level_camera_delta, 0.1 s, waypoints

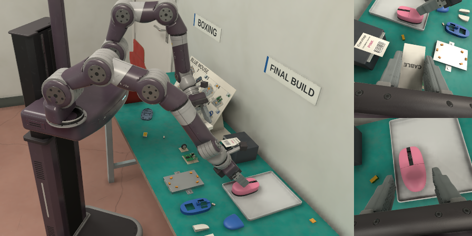R 281 812 943, 61 75 26, 39 0 -92, 66. L 158 728 1172, 41 64 -65, -84 0 -54, 39. Base. Camera 1698, 3 52 85, 100 -6 0

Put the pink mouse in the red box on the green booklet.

R502503500500500499500 L500500500500500500497 B500500500
